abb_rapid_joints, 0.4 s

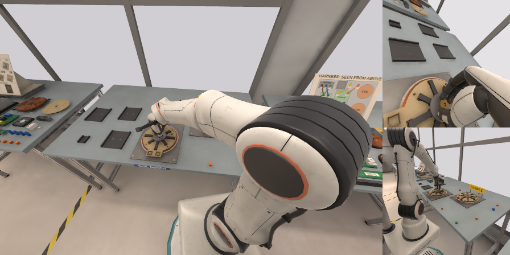R joints -29 -1 124 -15 24 7, 524 267 59, 0 0 -100, 92 40 0, 19, tips 23 48 176, 34 87 178, 9 89 178, -15 61 80, -31 59 72. Torso joints 424. Base. Head -8 47. Camera 20 147 630, 68 -10 -73, -14 -99 0
MoveAbsJ [-28.8,-1.3,123.9,-14.8,23.7,6.5], vmax, fine, tool0;
g_MoveTo 18.8;
Set_thumb [22.5,47.7,176.1];
Set_index [34.2,86.6,177.8];
Set_middle [8.8,88.8,178.0];
Set_ring [-14.7,60.9,79.7];
Set_little [-31.2,58.9,72.4];
Set_torso [424.2];
Set_base [0.0,0.0,0.0];
Set_head [-8.0,46.9];

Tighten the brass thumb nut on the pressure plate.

MoveAbsJ [-34.1,-0.4,122.8,-43.4,33.0,45.1], vmax, fine, tool0;
g_MoveTo 4.0;
Set_thumb [24.3,71.7,167.7];
Set_index [31.7,74.0,173.6];
Set_middle [8.4,76.1,172.6];
Set_ring [-15.0,61.4,79.3];
Set_little [-30.1,58.3,72.9];
Set_head [-7.9,47.0];
